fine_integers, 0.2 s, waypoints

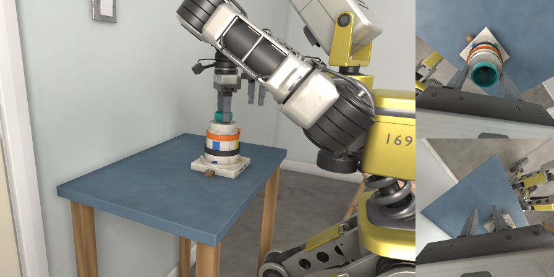R 320 -280 182, 0 0 -100, -93 37 0, 32. L 358 -67 164, 0 0 -100, 55 -84 0, 70. Base. Camera 45 754 333, 39 -88 -27, -91 -41 4
31955,-28010,18241,-17638,25992,45,3198,35772,-6732,16357,30091,8943,-82,6952,0,0,0

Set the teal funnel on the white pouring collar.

31954,-28006,18244,-17639,25989,42,3198,35656,-6627,17755,30088,8928,-81,6952,-20,3,-2
